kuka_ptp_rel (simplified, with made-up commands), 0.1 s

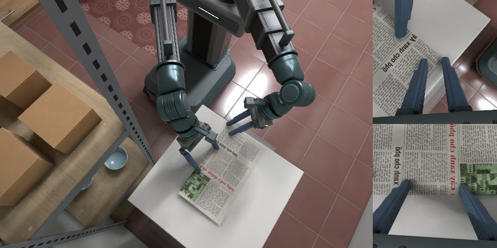R joints -43 162 163 23 -67 132, 588 452 329, 4 53 -85, 100 -7 0, 80. L joints 50 49 49 32 -92 86, 460 463 330, 39 -37 -85, -70 -71 -1, 23. Torso joints 607. Camera 756 479 1049, -29 -19 -94, -59 81 2

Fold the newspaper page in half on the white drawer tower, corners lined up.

; hold
